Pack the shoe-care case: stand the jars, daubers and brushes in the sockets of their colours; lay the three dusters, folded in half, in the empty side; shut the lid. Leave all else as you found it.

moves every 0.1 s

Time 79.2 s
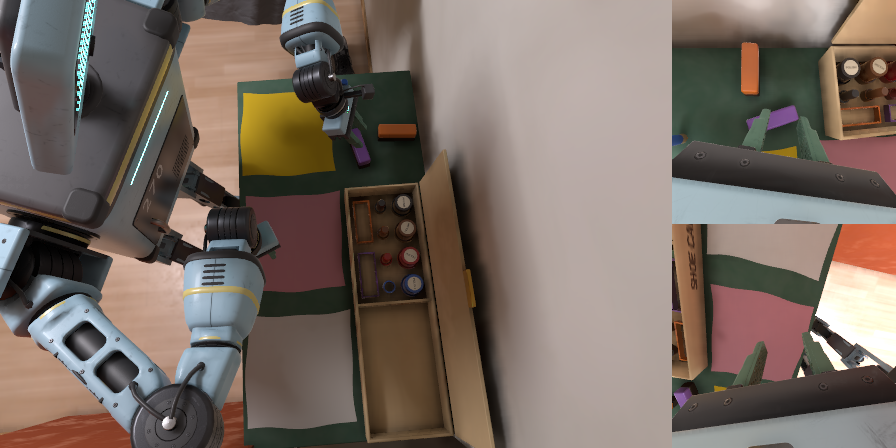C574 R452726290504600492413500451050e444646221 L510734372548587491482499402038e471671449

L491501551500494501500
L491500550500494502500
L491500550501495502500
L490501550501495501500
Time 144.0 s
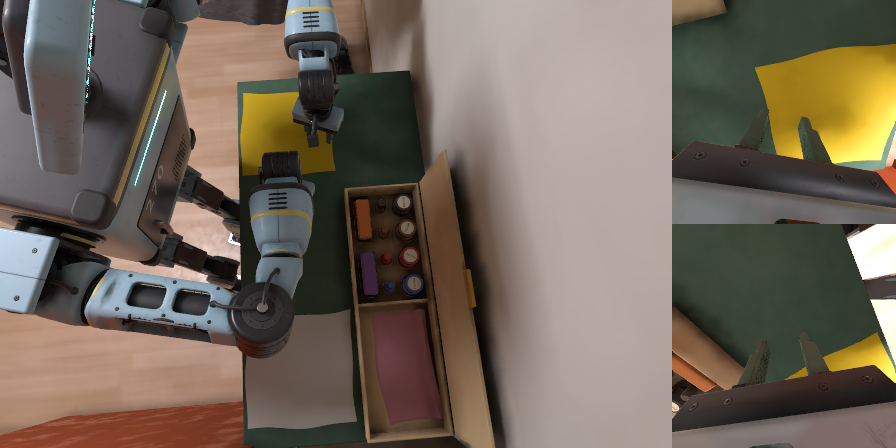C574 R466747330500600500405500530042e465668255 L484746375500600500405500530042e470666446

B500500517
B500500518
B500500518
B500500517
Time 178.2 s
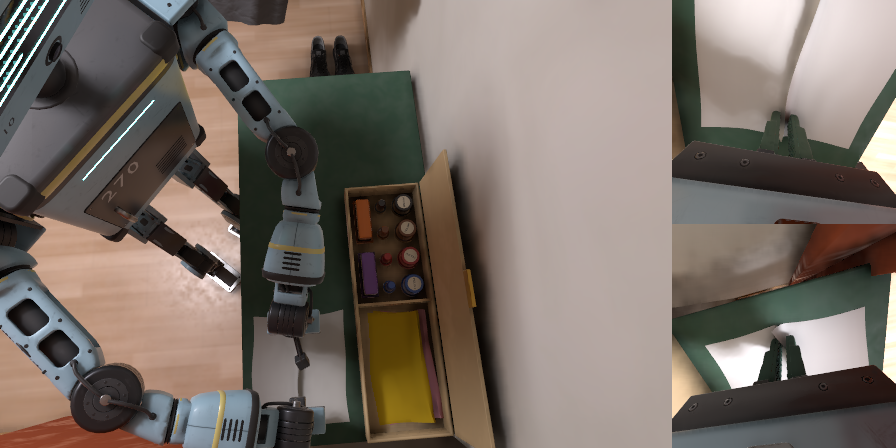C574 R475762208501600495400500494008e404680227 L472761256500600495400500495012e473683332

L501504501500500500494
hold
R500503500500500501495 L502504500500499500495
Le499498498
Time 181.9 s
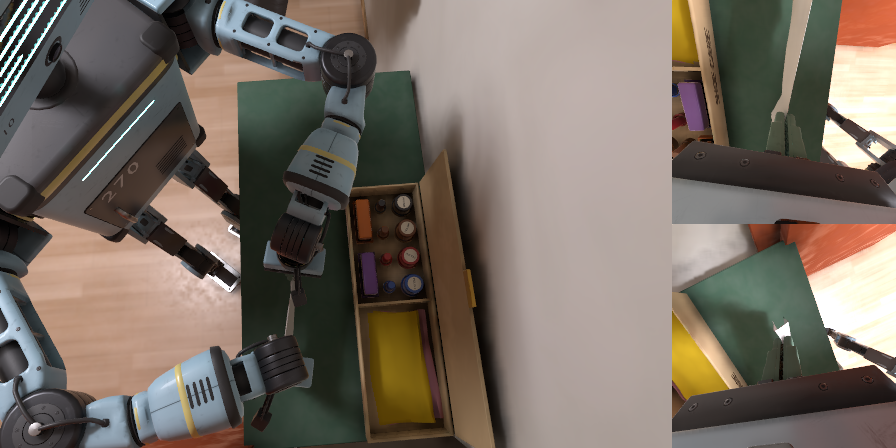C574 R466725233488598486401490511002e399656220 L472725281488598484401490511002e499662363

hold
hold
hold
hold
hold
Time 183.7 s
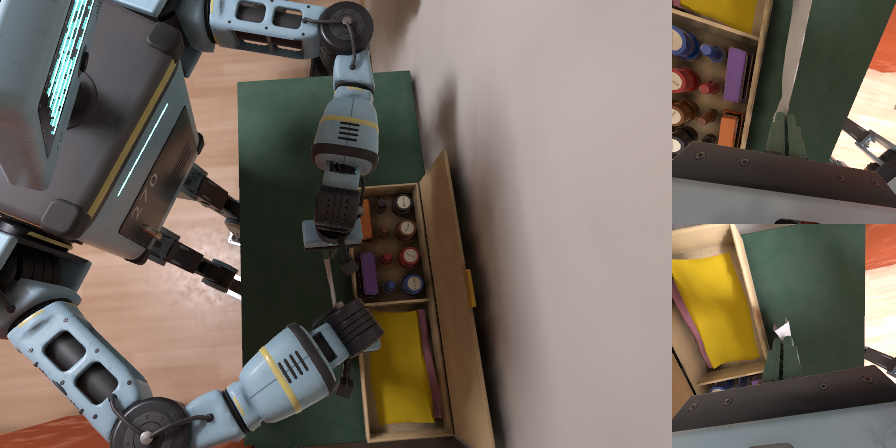C574 R496724245492598484401490488002e434656217 L490725293492598482401490488002e498662379

hold
hold
hold
hold
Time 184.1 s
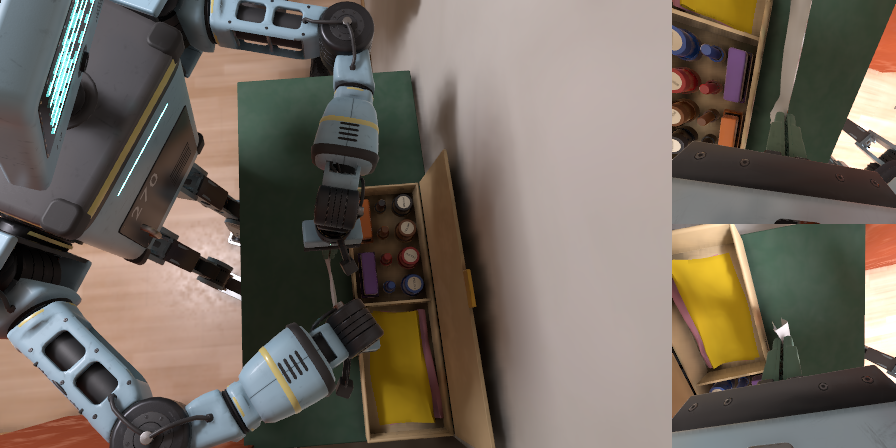C574 R496725245492598484401490488002e434656217 L490725293492598482401490488002e498662379

hold
hold
hold
hold
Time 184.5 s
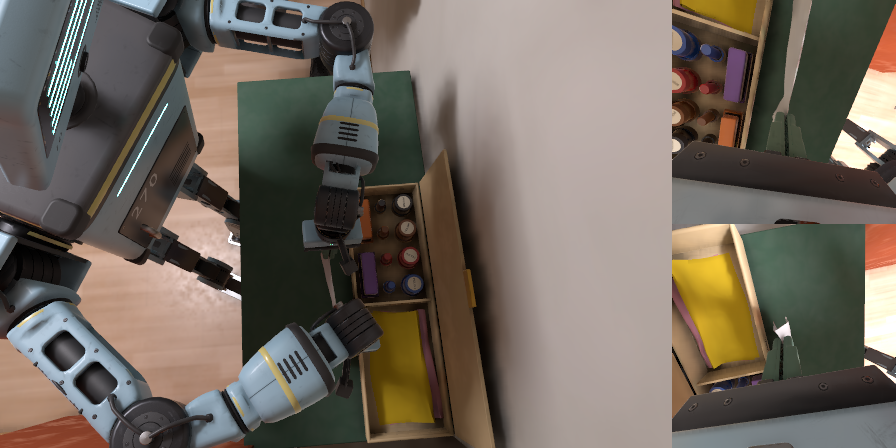C574 R496725245492598484401490488002e434656217 L490725293492598482401490488002e498662379

hold
hold
hold
hold
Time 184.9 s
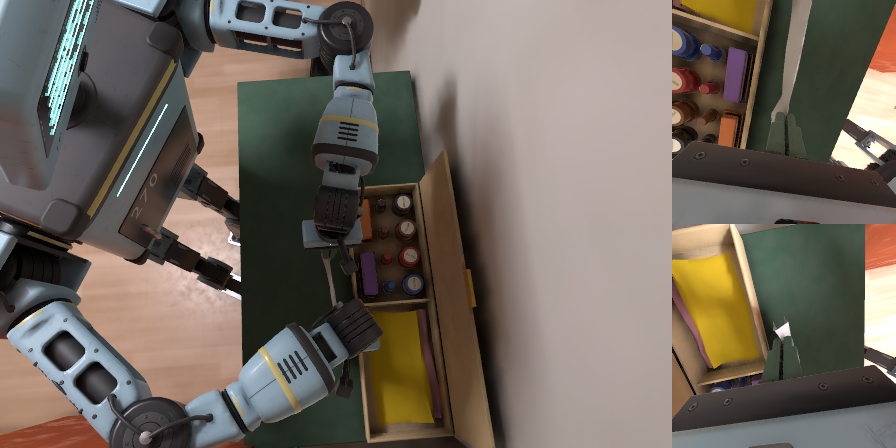C574 R496725245492598484401490488002e434656217 L490725293492598482401490488002e498662379

hold
hold
hold
hold
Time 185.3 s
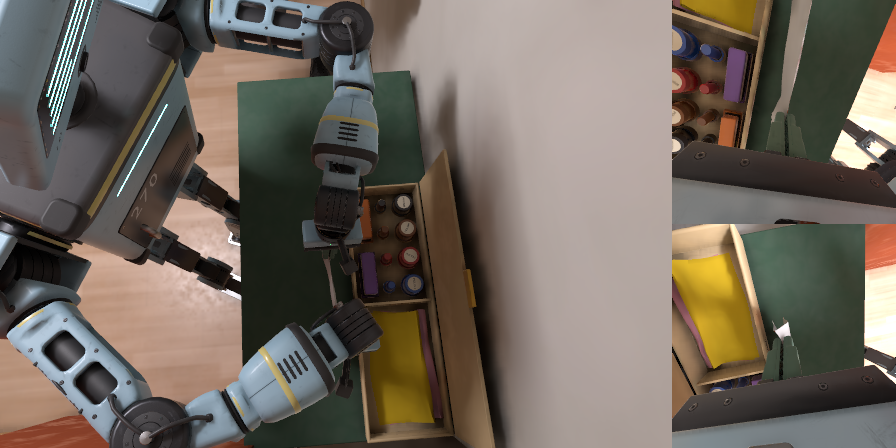C574 R496725245492598484401490488002e434656217 L490725293492598482401490488002e498662379

hold
hold
hold
hold
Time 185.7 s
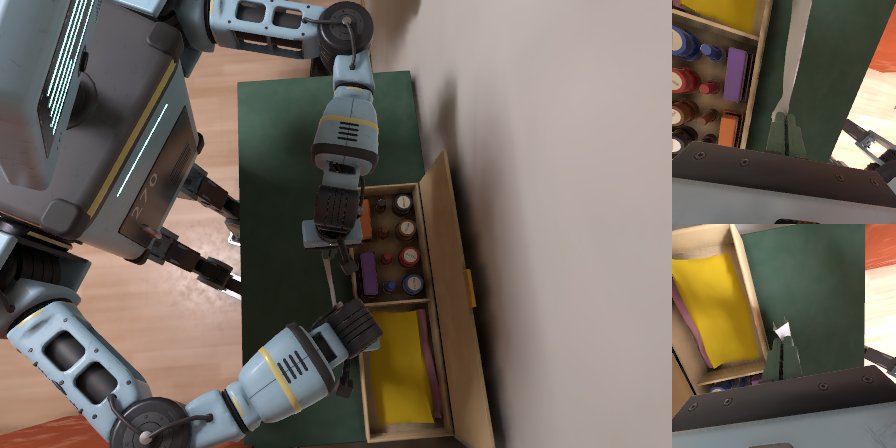C574 R496725245492598484401490488002e434656217 L490725293492598482401490488002e498662379

hold
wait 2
R501500496 L501500496
R501500491 L502500491499500501500
R502500483499501501500 L503500483498501501500
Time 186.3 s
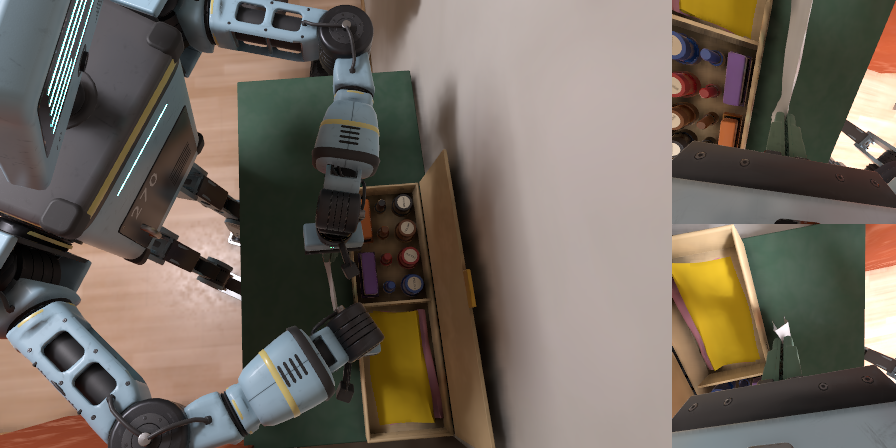C574 R496725242491598484401489488002e433656216 L491725290491598481401489488002e498662378

R503501475498501502500 L505500476497501501500
R504501469498501503500 L506500469497501502500
R504501465498501502500 L507501465496500502500
R505501464497501501500 L507501464496500501500
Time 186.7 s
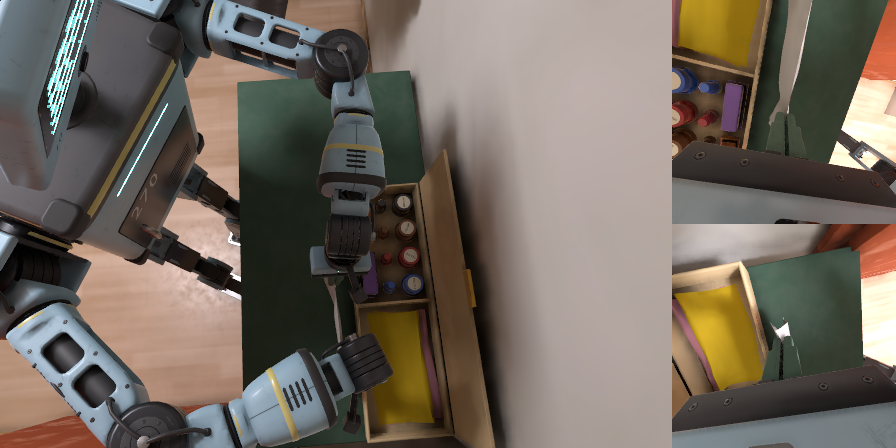C574 R498725228488597481402486490002e432656215 L493725277488596476402485490002e495665368

R505501464497501501500 L507500464496500500500
R506501466 L507501466497500500500e489502470
R506501468499500499500 L507501468497500499500e488501471
R505501471 L506501471497500499500e488502475
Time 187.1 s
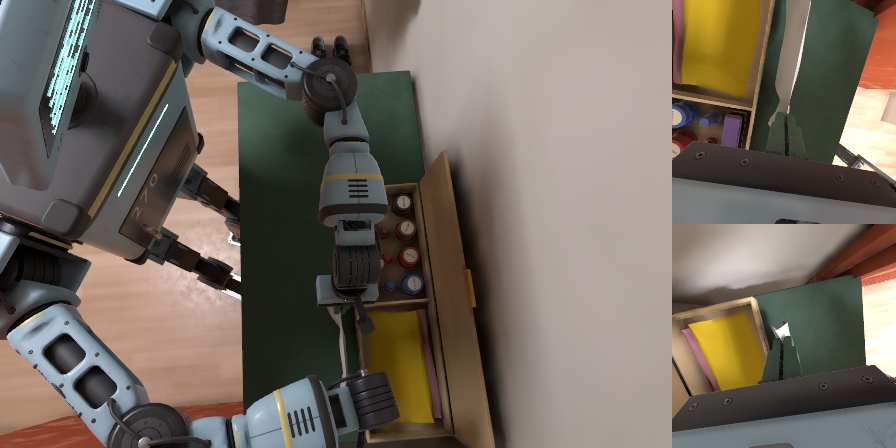C574 R501725214488597479401485491002e432658215 L496725262488595472402485491002e490667354

R504500476498500499500 L504500476497500499500e488502478
R503501483 L503500483498499499500e491501485
R502500490 L503500490
R500502496 L502502496
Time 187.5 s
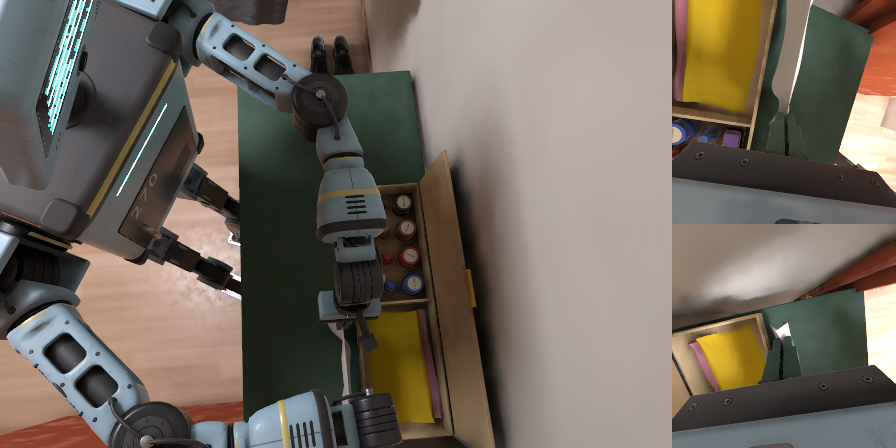C574 R502726208488597478401486491002e432658215 L497726256489595470402485491002e486668347

hold
L500499500
hold
hold
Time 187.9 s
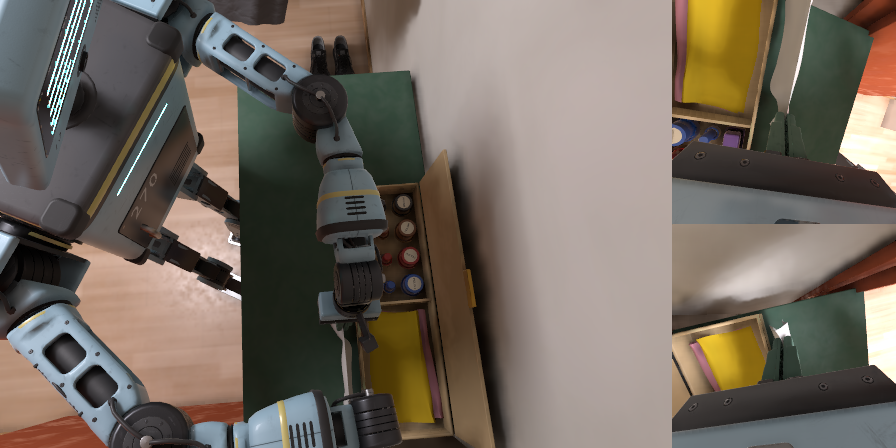C574 R502726207488597478401486491002e432658215 L497726255489595470401486491002e486668347

hold
hold
hold
hold
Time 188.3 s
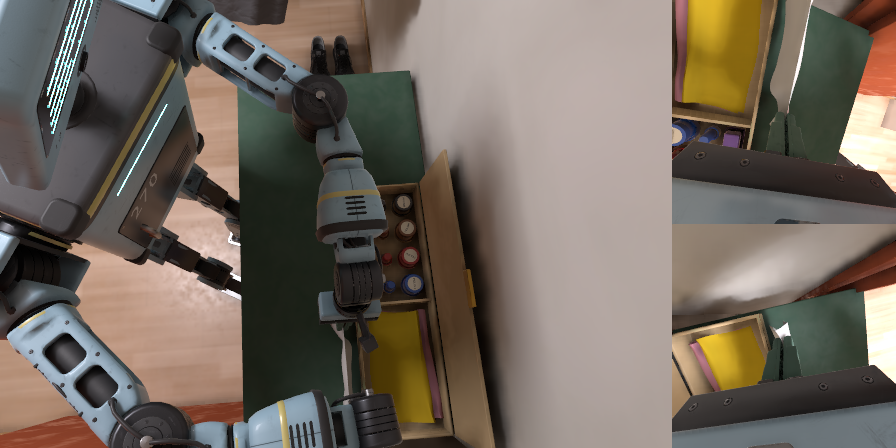C574 R502726207488597478401486491002e432658215 L497726255489595470401486491002e486668347

hold
hold
R504501500501500498500 L504501500500500498500
R509502500501500495500 L508502501500500495500
R515504501501500492500 L515503501500500491500
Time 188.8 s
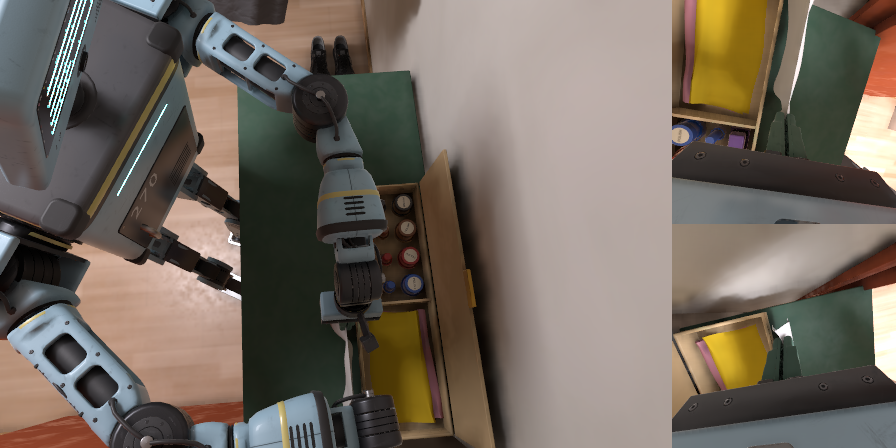C574 R504726208493597479401491491002e432659215 L500726256494595470401491491002e486667347

R521506502501500488500 L521505502501500488500
R527509502501499485500 L526508503502500485500
R529511502501499484500 L529510503501500484500
R530513502501500483500 L530512503501500483500
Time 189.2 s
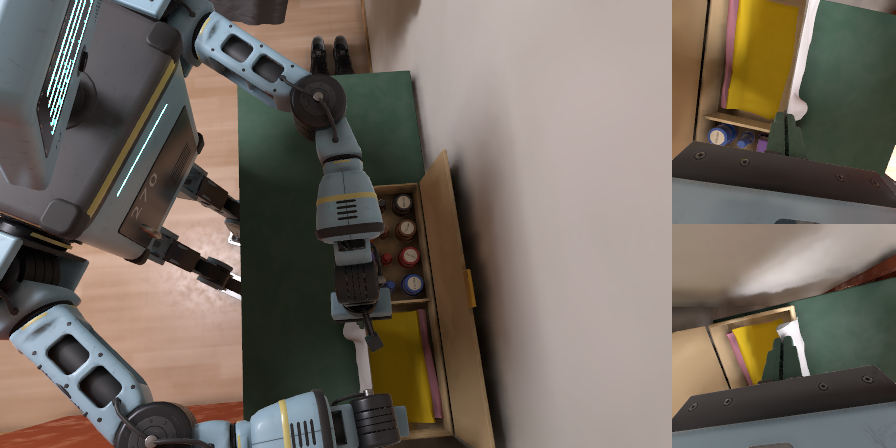C574 R516730209514597481401512491002e432662215 L512730257515595472401513491002e486667346

R530514502501500483500 L529514503501500483500
R527516502501500484500 L526515502501500485500
R525516502501500485500 L524516502501500486500e496503494
R522517502501500486500 L522517502501500487500
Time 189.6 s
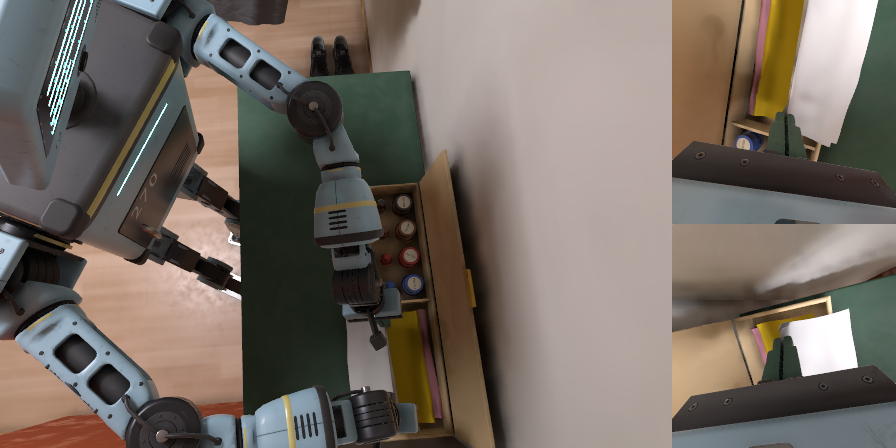C574 R527737210535592483406534492002e433667216 L523737258536590474407535492002e485668345

R520517501501500488500 L520517501501500488500
R517517501501500490500 L517518502501500490500
R515516501500500491500 L514516501501500492500
R513515501500500493500 L513514501500500493500
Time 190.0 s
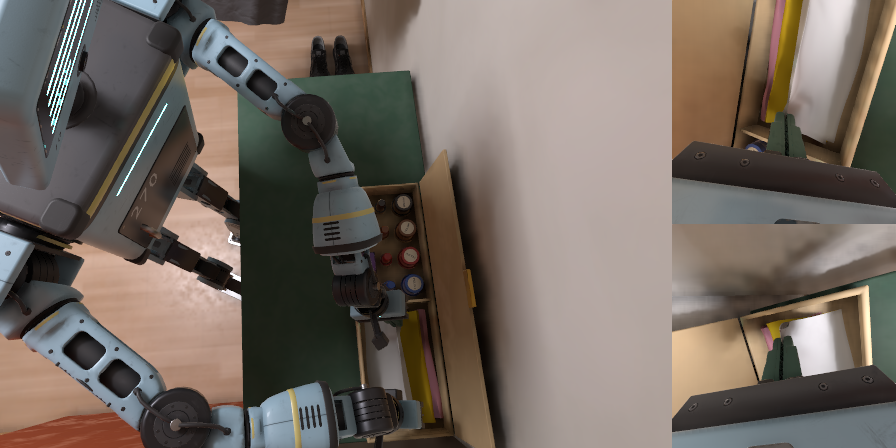C574 R535744211548586484412547492002e434674219 L530744258548584475412547492002e482673342

R512514501500500495500 L511514501500500495500
R510512501500500496500 L509512501500500496500
R507509500500500496500 L507510501501500497500
R505506500 L505507500500500498500
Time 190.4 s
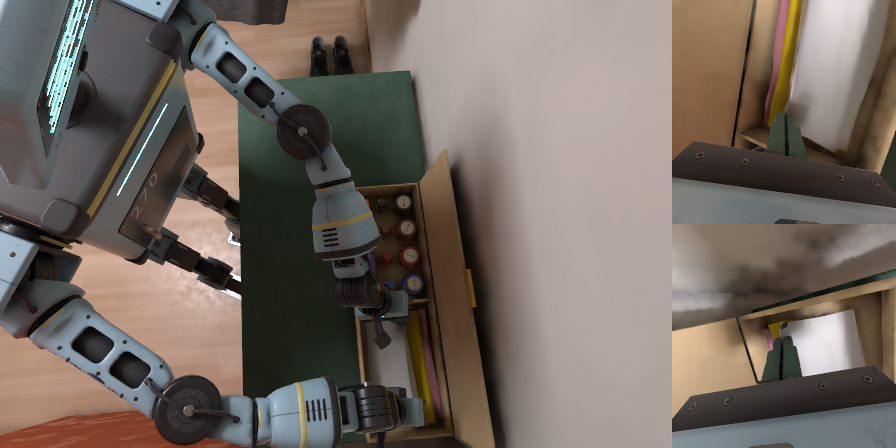C574 R538749211553583484415552493002e436678223 L534749259552582475415552493002e479677340

R503504500500500499500 L503503500500500498500
L501502500
L500501500
hold
hold
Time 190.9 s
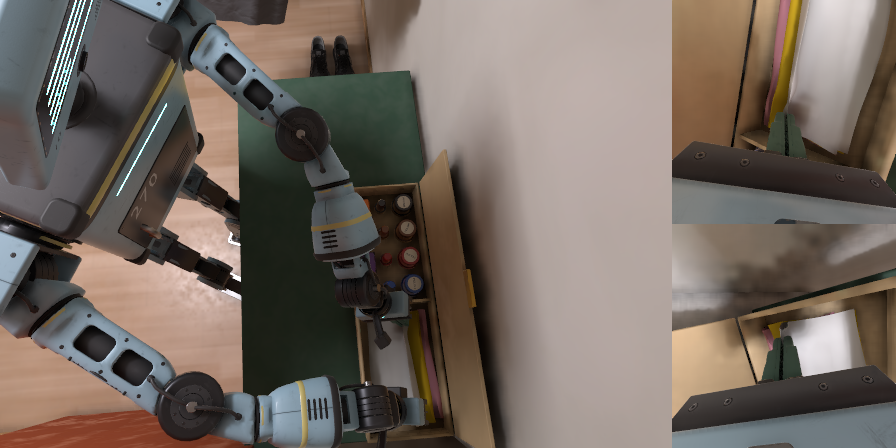C574 R539750211553583484415553493002e436679224 L535750259553581475416553492002e479678339

hold
hold
R501499500500500500510 L500500500500500500510
R500498500500500499516 L500499500500500500516
R500496500 L499497500
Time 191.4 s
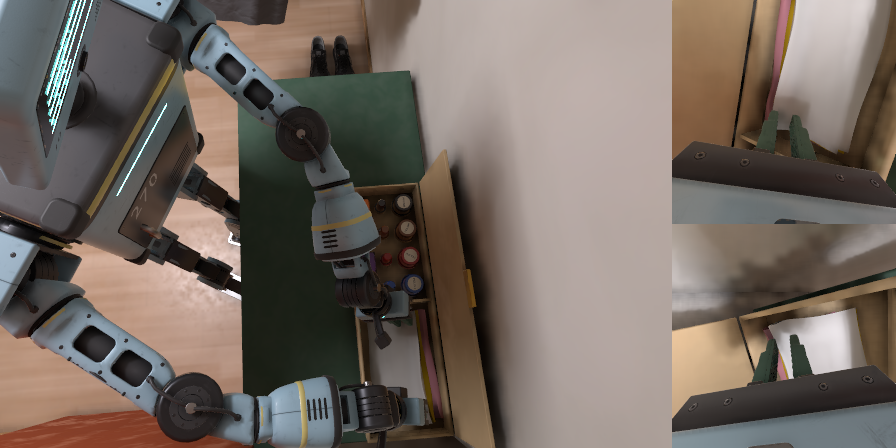C574 R539749211554583484416553492018e436679224 L535749259553581475416553492018e479678339

R498495499500500501506 L498494500500500501506
R497489499500500502500 L496489500500500502500
R495483499500500503504 L495484500500500503503
R492479499499500504500 L493480500500500505500
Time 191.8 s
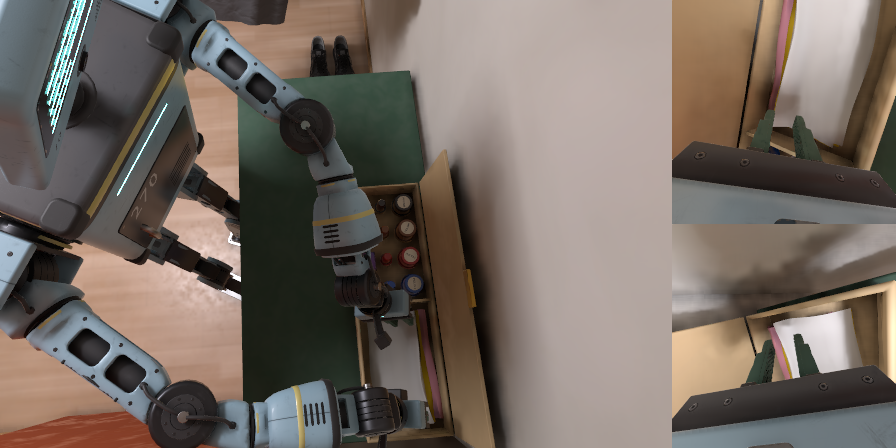C574 R537744210551585484414550492028e435676221 L533744259550583475414550492027e481675341

R489478500499500506504 L490478500500500506505e508482506
R487475499500500507500 L487475499499500507500e509480507
R485474499500500508500 L486474499499500508500
R487478499500500507500 L487478499500500507500
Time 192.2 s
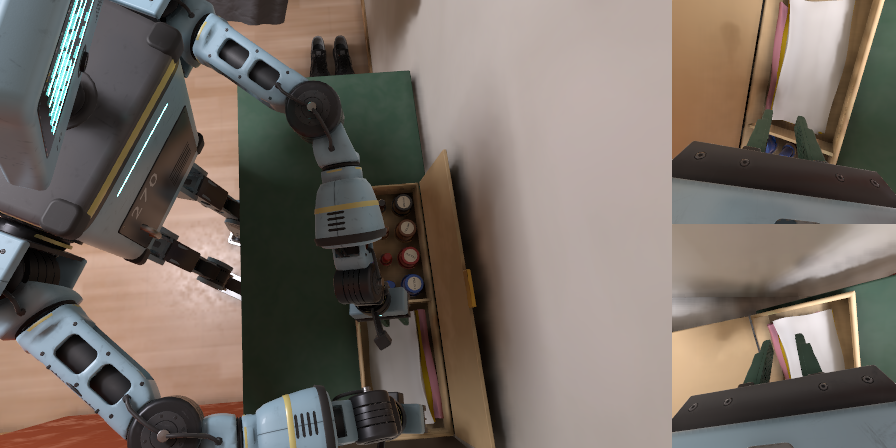C574 R531733210542589483409541492032e433668216 L527733258541587474409541492032e485667344

R491484499500500505500 L491484499500500505500
R495493500500500503500 L495492499
R499497500500500501503 L499498500500500501503
L500500500
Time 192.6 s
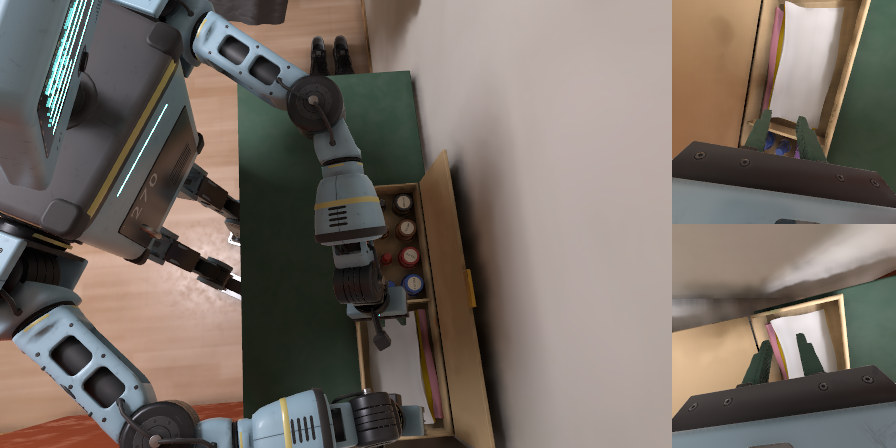C574 R529730210539591483408538492035e432665215 L525730258538589474408537492035e485665345

hold
hold
hold
R500496500 L503494502499500499500
R500490501 L505487504499500498503
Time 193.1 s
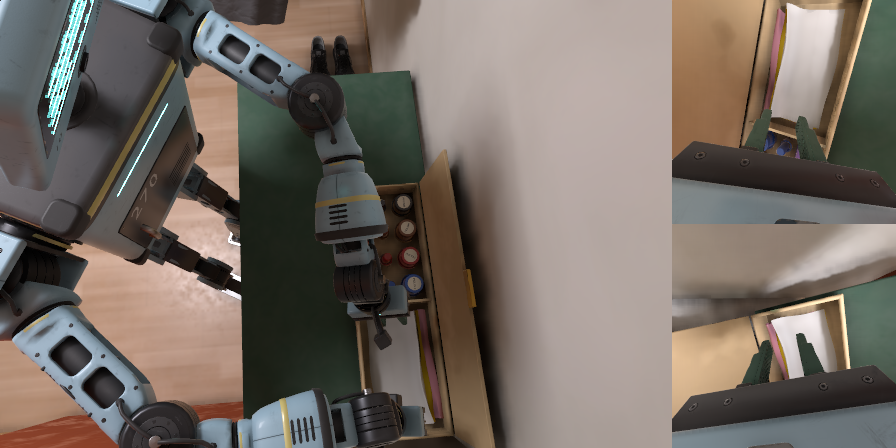C574 R529729210539591483408538492035e432665215 L526728258539588473408538492035e486664346

R500480502 L509476507498501496500
R499474503499500501500 L512468510498501495503
R499469503 L515462512497501494500e510475520
R499468503 L516461513497502493500e509474520
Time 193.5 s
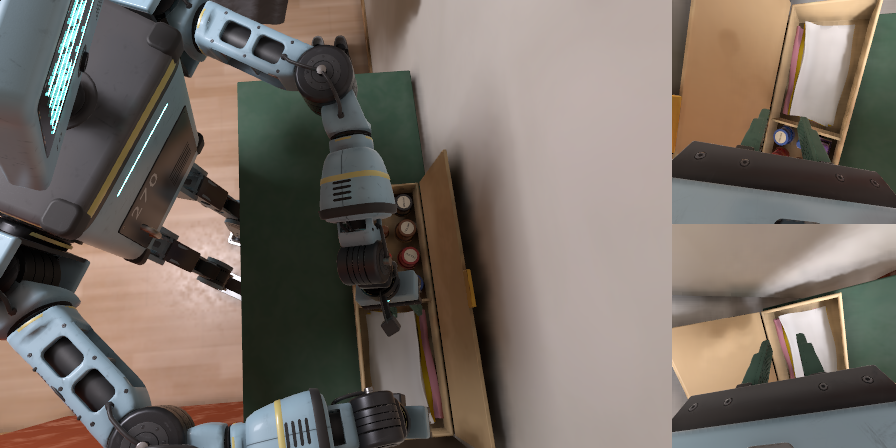C574 R529717211538591482408537491035e431659214 L531713263546583469411546492041e490656353

R498466502500501500500 L518463513497502493500
R499465503 L521465513498502494503
R499467504e499480501 L524470515498501495500
R500467504499500500500 L525472515498501495500
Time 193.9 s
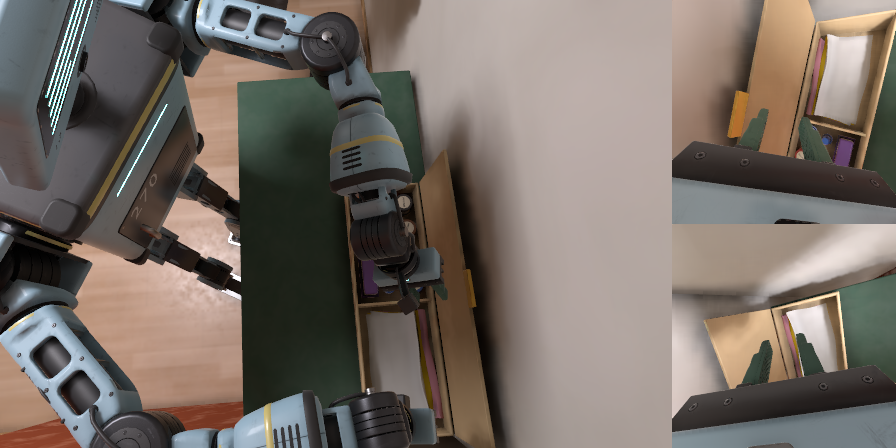C574 R529702212538590481408538492035e430651214 L541699269552578465416553492044e493648361

R500468503 L525475515499502495500
R499471503 L523477513499501495500
R499478501 L518483510499501496500
R499487501 L511489506
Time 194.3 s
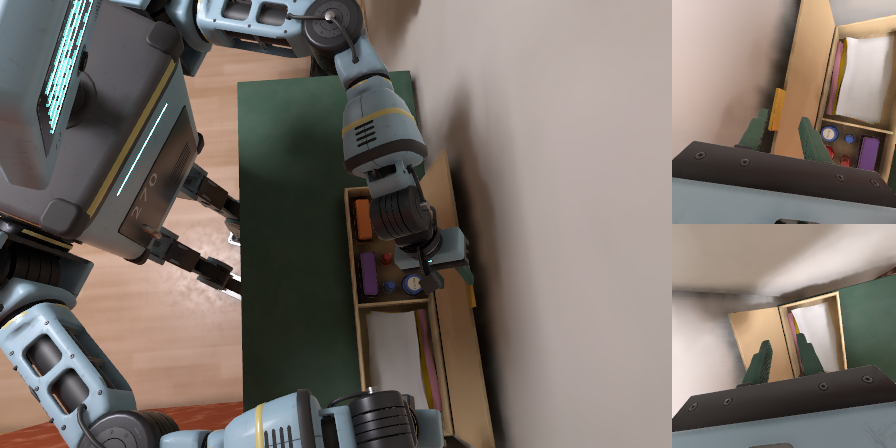C574 R528691213538590481408537492035e430645215 L549690274556574463419558493044e494645367

R500494500 L505495503499500499500
L502498501
hold
hold
L502503498
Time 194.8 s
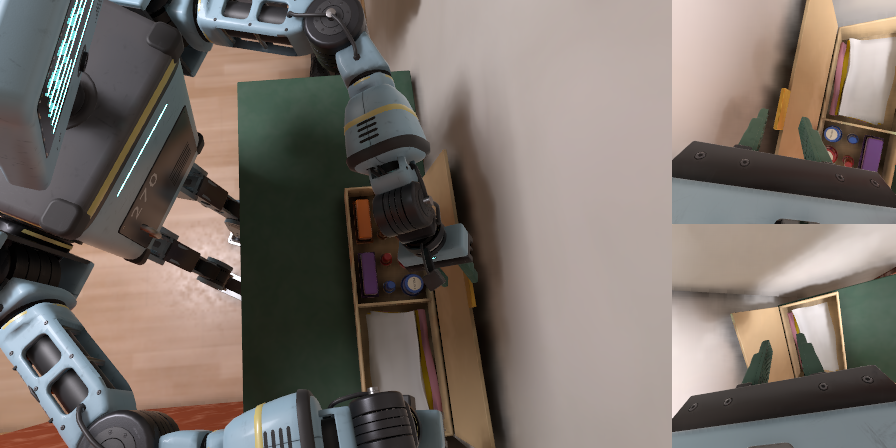C574 R528690213538590481408537492035e430645215 L550689275557573463419559492044e494645368

L505507497
L509511496
L511513496501501500497e498506491
L510514496
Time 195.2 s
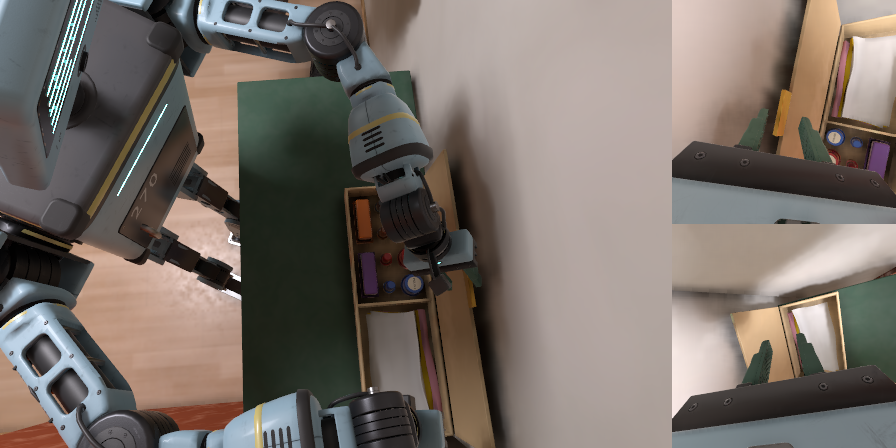C574 R528690213538590481408537492035e430645215 L554694273556574463419558493041e494648365

L509512496
L506512497
L505511498499500500497
L504509499
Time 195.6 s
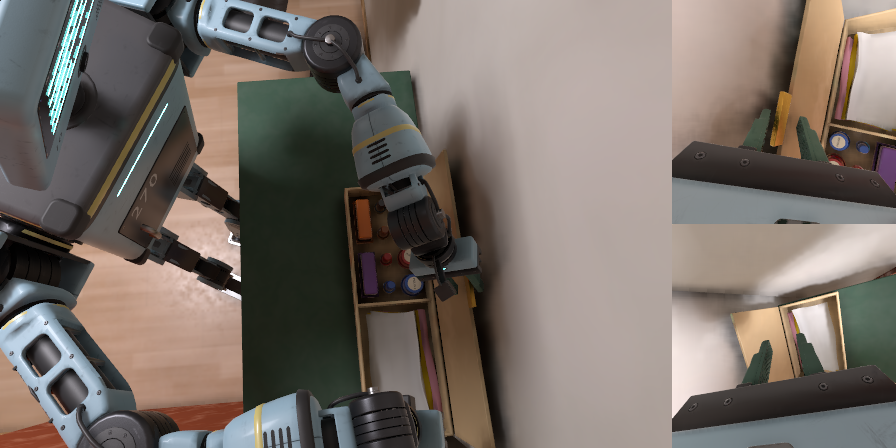C574 R528690213538590481408537492035e430645215 L557699272556573462419559493038e493651362

L503507499
L501504499
hold
hold
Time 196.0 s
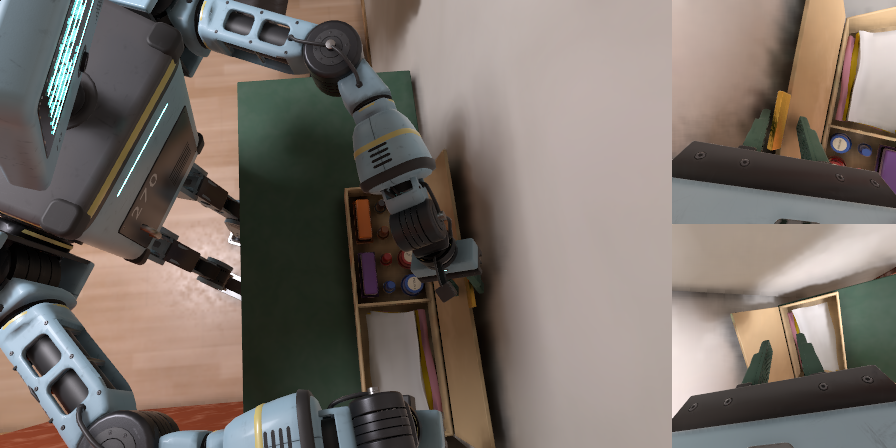C574 R528690213538590481408537492035e430645215 L558701272556573462419559493038e493653361

hold
L497499500
L493498499500500499496
L488497499
L483498499501499499496
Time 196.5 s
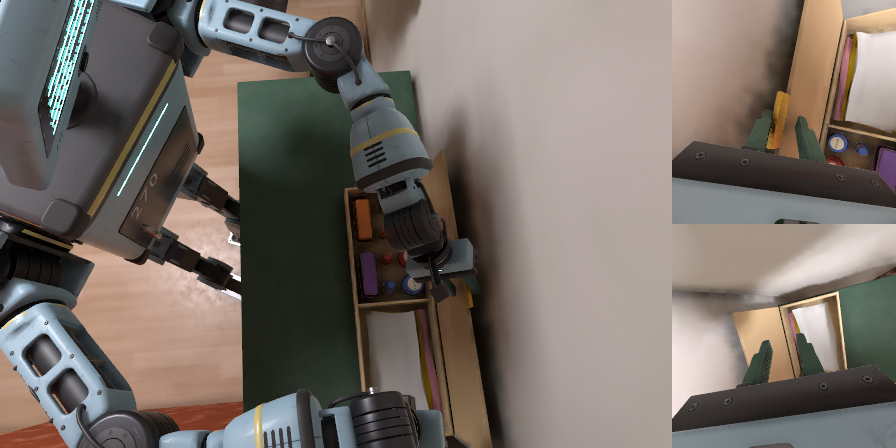C574 R528690213538590481408537492035e430645215 L555700271557573462420559493034e494652363

L481498499501499498500
L479499499500500498497
L477501499500500497500e500491505
L475503499500500496497
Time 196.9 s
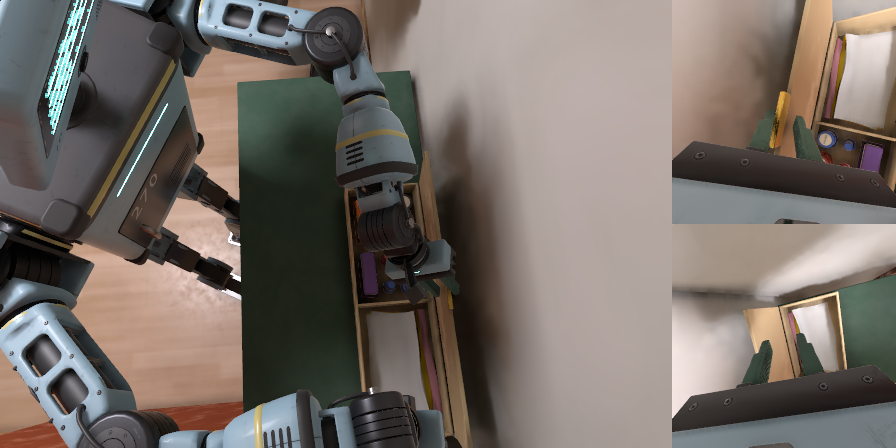C574 R528690213538590481408537492035e430645215 L546700271560571463422563493028e494648365

L474504498501500496500
L474506498501500496500
L473508497501501495500
L473511498500500494496
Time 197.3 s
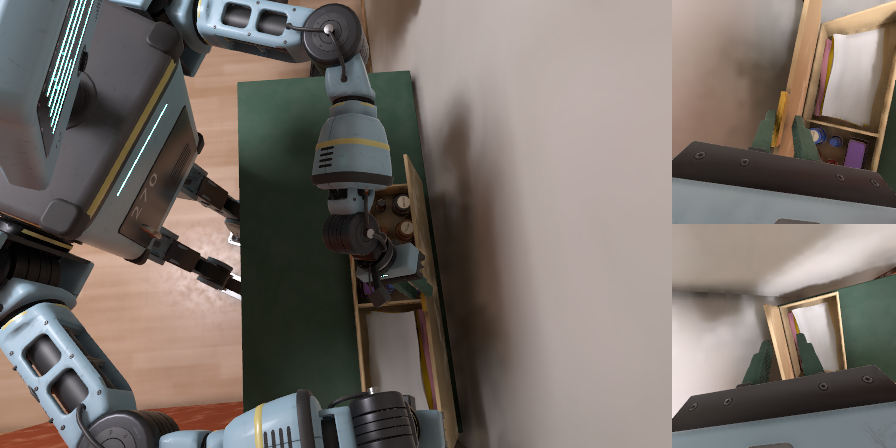C574 R528690213538590481408537492035e430645215 L534702270565567464427568494024e494647364

L473513498500500493500e498501492
L474513498501500493500
L476514498501500493500
R500499500 L476517498501500493497
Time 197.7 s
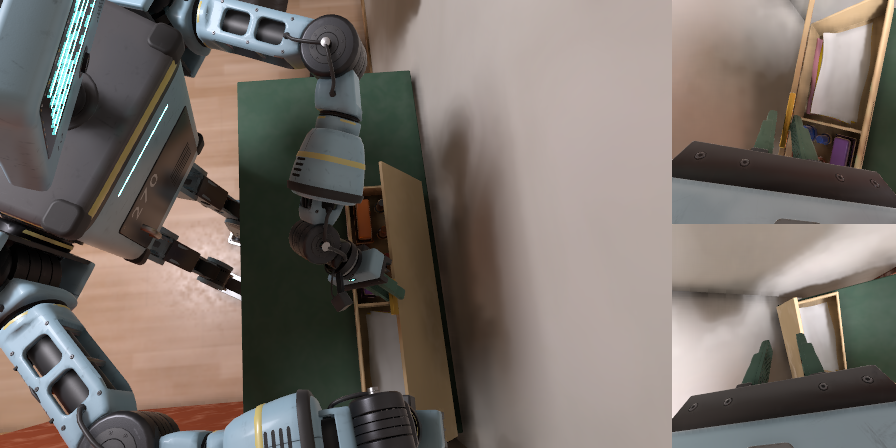C574 R528690213538590481408537492035e430645215 L523708269572559464435576494021e493649360

L478520499501500492500
L479519499501500492500
L481521499501500493500e493512484
L483521498500500493500
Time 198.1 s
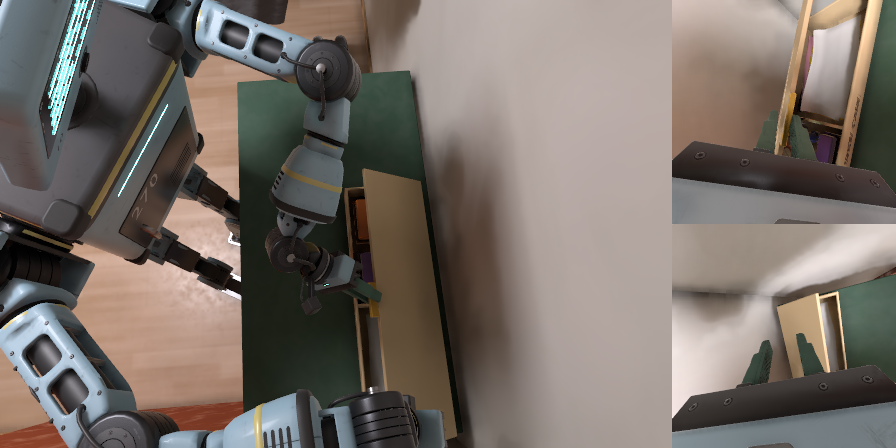C574 R528690213538590481408537492035e430645215 L514717269578551465444583495018e490655354

L485521499500500493500
L487522499501500493500
L490520499501500494500
L491518500500500495500
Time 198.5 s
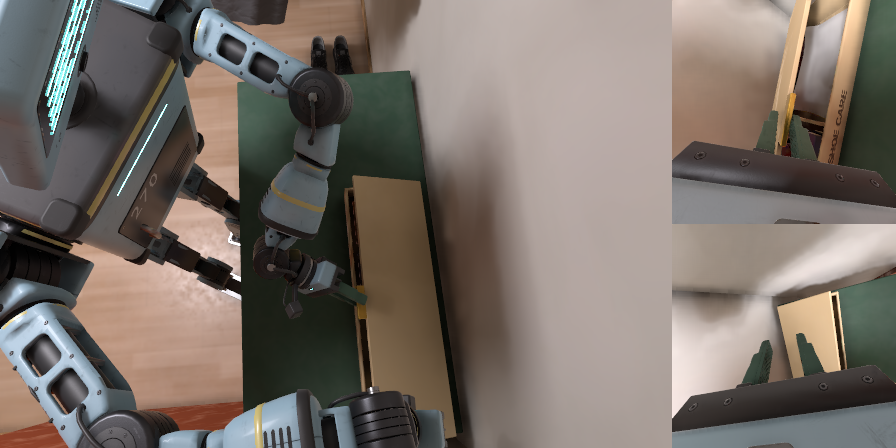C574 R528690213538590481408537492035e430645215 L508726268583543466453588496018e487662348

L493515500500500496500
L496511500500500497500e495506493
L498505500
hold
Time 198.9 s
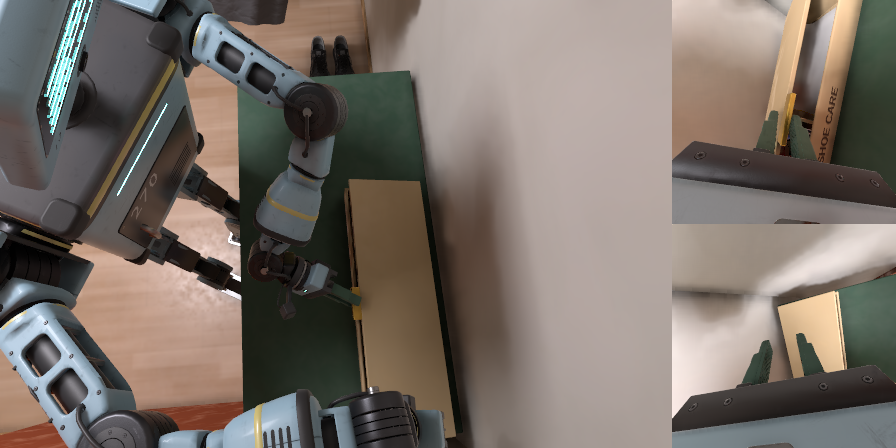C574 R528690213538590481408537492035e430645215 L506731268585539465457590496018e485666345

hold
L499503500501500499500
L498507500e500513501
L497512500500501497500e499522503
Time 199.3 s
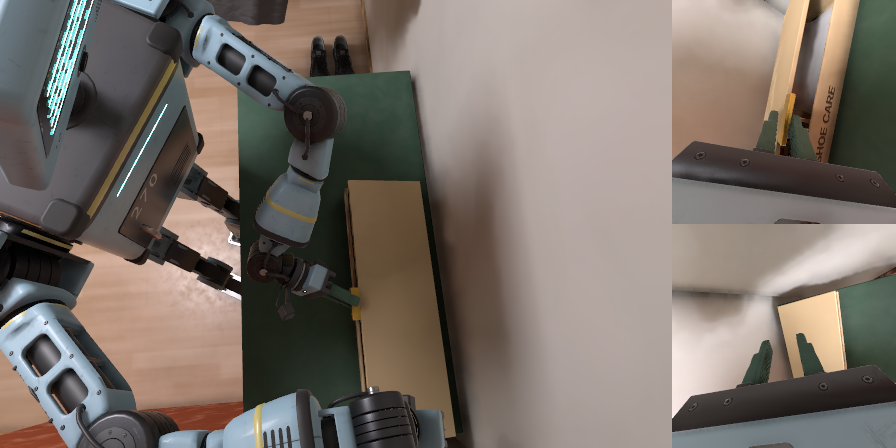C574 R528690213538590481408537492035e430645215 L505733268586539466458591497018e485668345

L496516500500501496500e497526502
L496516500500500496500e495522499
L496516500500500496503e494522499
L497513500500500496500e495519501
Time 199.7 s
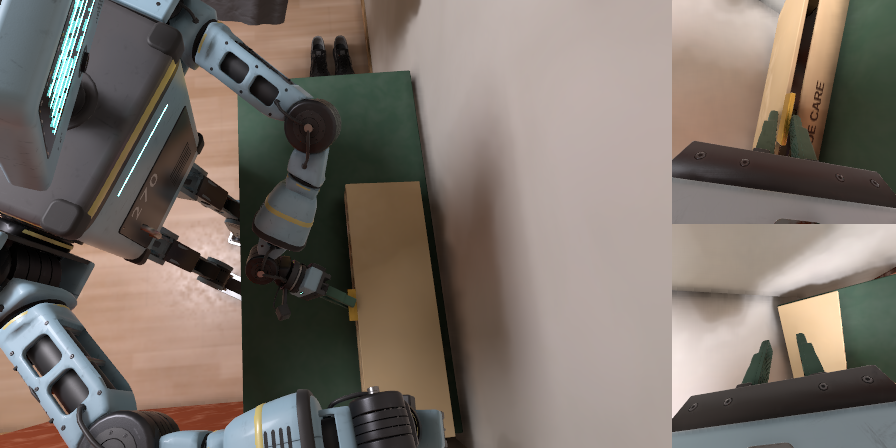C574 R528690213538590481408537492035e430645215 L504740268588533465464593497018e483678345

L498511500500500497500e495517501
L498511500500500497500e495516501
L499510500500500497500e495515501
L499509500501501498500e496514502
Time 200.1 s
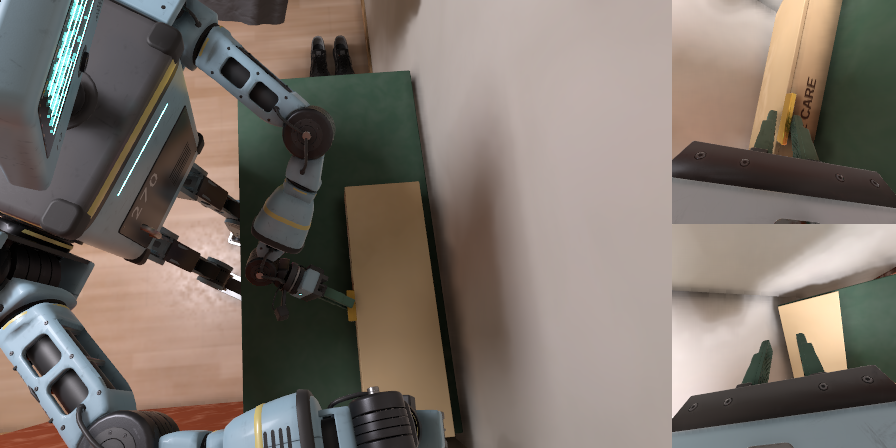C574 R528690213538590481408537492035e430645215 L504745268589530466468595497021e481686345

L499507500e497511503
L500506500500500499500
L500504500
L500502500
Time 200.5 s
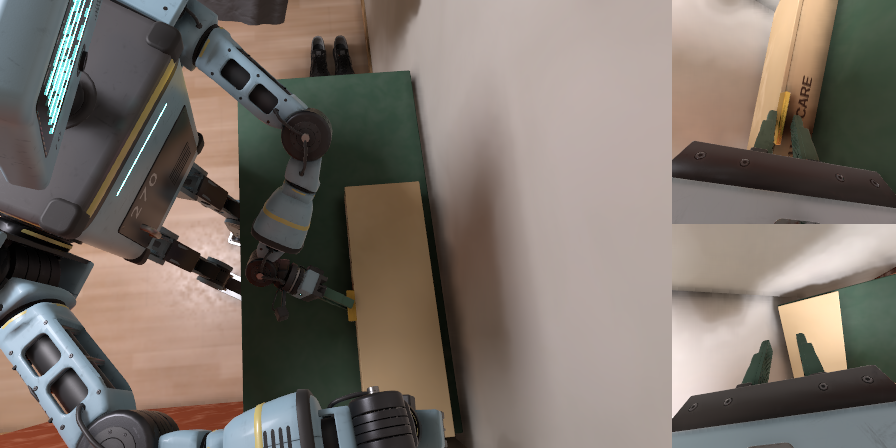C574 R528690213538590481408537492035e430645215 L504746268590528466469595498021e480689346

hold
hold
R500500500500500500503 L497501501
R500500500500500500511 L494500502
L489499504
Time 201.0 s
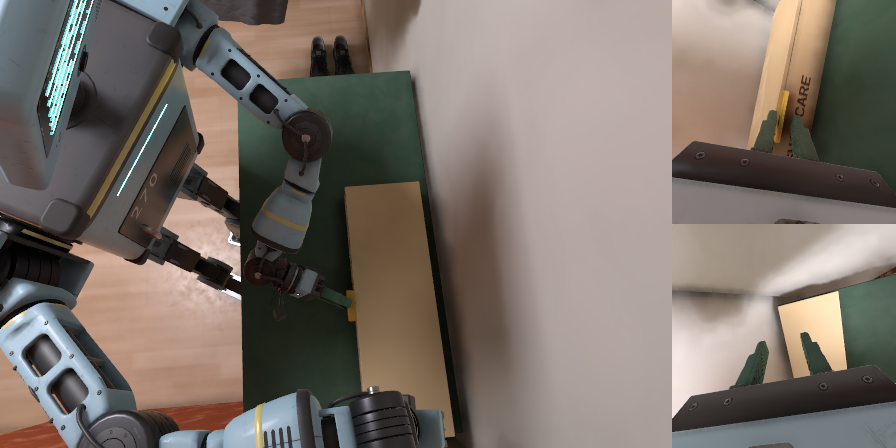C574 R528690213538590481408537492046e430645215 L502746269589528465469595498021e480689346

R500499500500500500510 L485498506500500500503
L483496508
R500500500500500500511 L483494509499500500508
R500500500 L484491511499499502500
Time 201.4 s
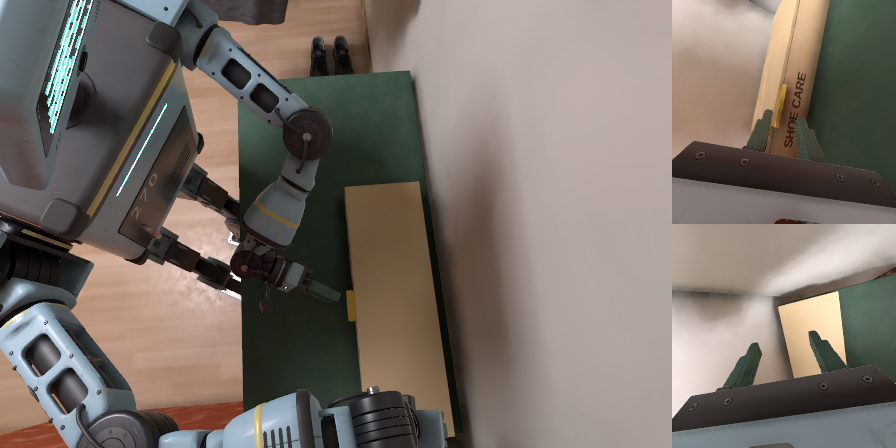C574 R528690213538590481408537492067e430645215 L494744272589529465469595497032e480689347

R500500500500500500510 L485486513499499505514e508491506
L486480517500500507500e514485511
R500500500500500500511 L489476521500500509518e517483518
L492474524499500510500e517483523
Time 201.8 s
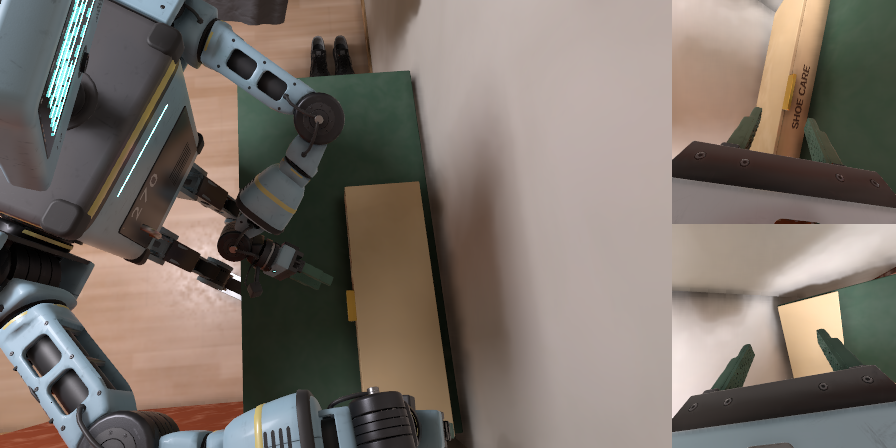C574 R528690213538590481408537492088e430645215 L489735280585539465458590496064e485684352

R500499500499500500510 L496473525499500509524e517483526
R500501500 L498475526499500509500e516483528
R500501500500500500509 L500475527499499509525
L501475526499499509500
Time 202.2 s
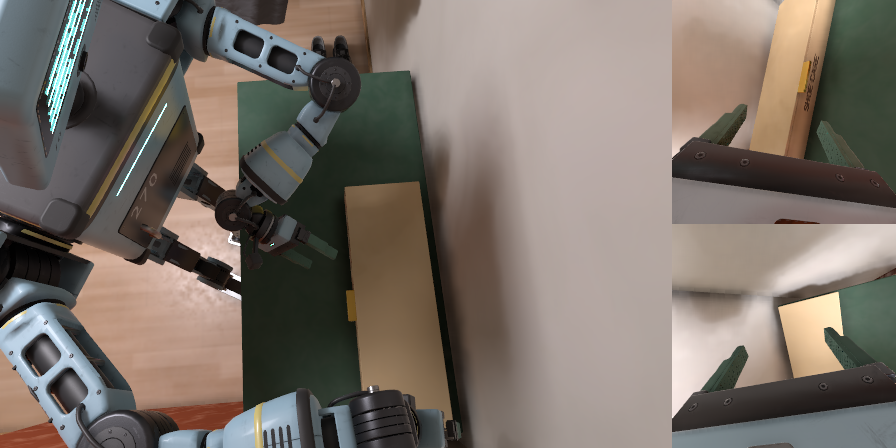C574 R528690213538590480408537491107e430644215 L488724292579549464446584495103e492677364

R500501500500501500503 L501478525500500508511
L500484518500500506500
L500490511500500504500
L500495505
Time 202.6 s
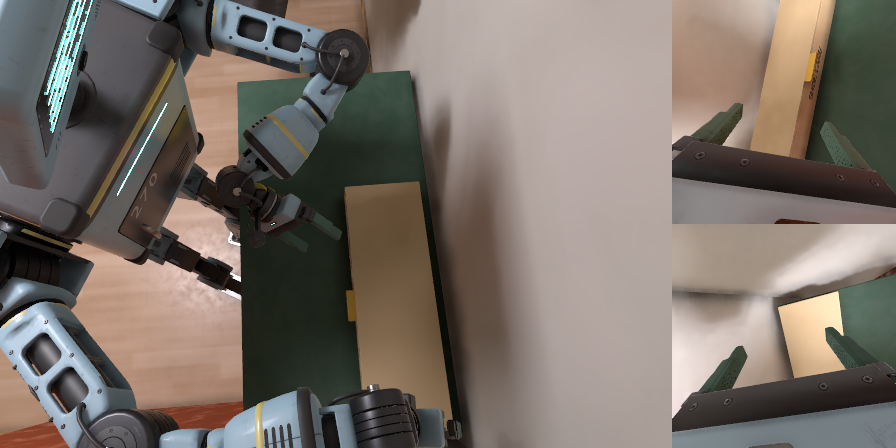C574 R528690213538590480408537492110e430645215 L487718299575556464439579495109e496672375

hold
L501500500
hold
hold
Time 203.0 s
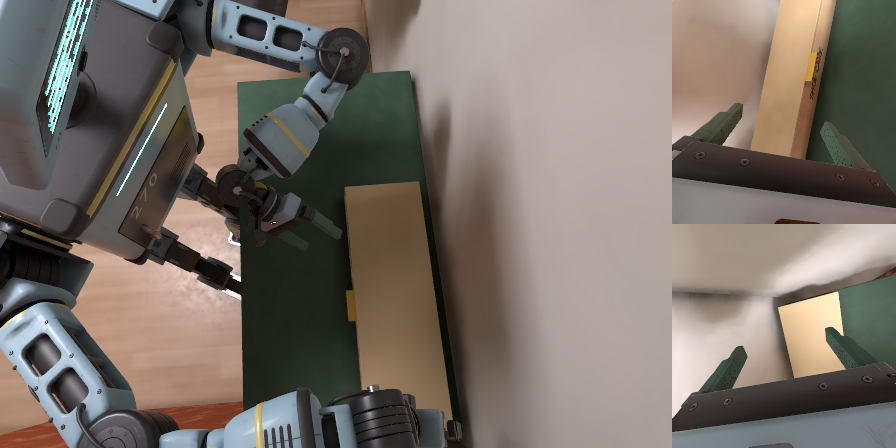C574 R528690213538590480408537492110e430645215 L488718299575556464439579495109e496672375

hold
hold
hold
hold
